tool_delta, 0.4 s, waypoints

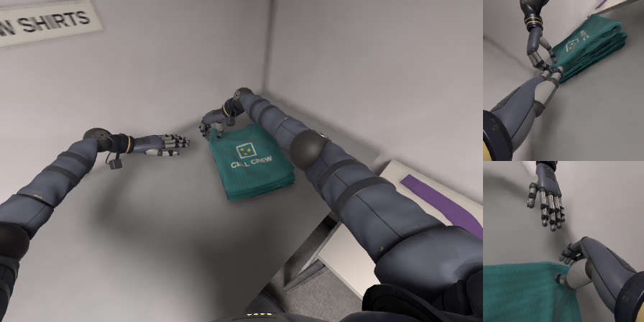R -123 499 574, -14 99 3, -97 -14 21, 27, tips 15 25 124, 21 68 125, 4 68 125, -13 68 122, -27 70 109. L -291 529 471, 20 97 15, -84 25 -47, 30, tips 56 -104 74, 27 -144 96, 4 -153 102, -17 -145 97, -40 -123 85. Base. Head -9 49. Camera 613, 0 75 66, 100 0 0

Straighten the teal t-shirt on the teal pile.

R501507495500500500513t500495500i500506500m500506500r500506500l500507500 L500500500500500500499t500500500i500500500m500500500r500501500l500500500 B500500500
